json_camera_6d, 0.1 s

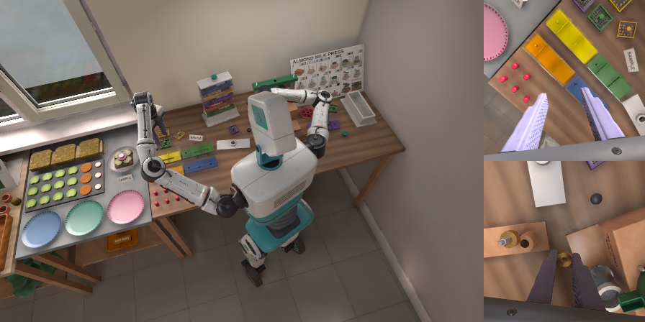R 126 -193 1620, 5 54 84, 23 -82 52, 22. L -389 -111 1387, 5 54 84, 36 -80 49, 53. Base. Camera 1391, -5 -54 -84
{"right": {"position": [0.126, -0.193, 1.620], "rotation": [-0.971, -0.171, 0.169, 0.235, -0.824, 0.516], "gripper": 0.022}, "left": {"position": [-0.389, -0.111, 1.387], "rotation": [-0.933, -0.274, 0.234, 0.356, -0.797, 0.488], "gripper": 0.053}, "base": [0.000, 0.000, 0.000]}

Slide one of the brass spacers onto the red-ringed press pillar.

{"right": {"position": [0.127, -0.194, 1.621], "rotation": [-0.971, -0.172, 0.169, 0.235, -0.822, 0.519], "gripper": 0.016}, "left": {"position": [-0.389, -0.112, 1.389], "rotation": [-0.933, -0.274, 0.235, 0.357, -0.795, 0.491], "gripper": 0.053}, "base": [0.013, -0.001, -0.091]}
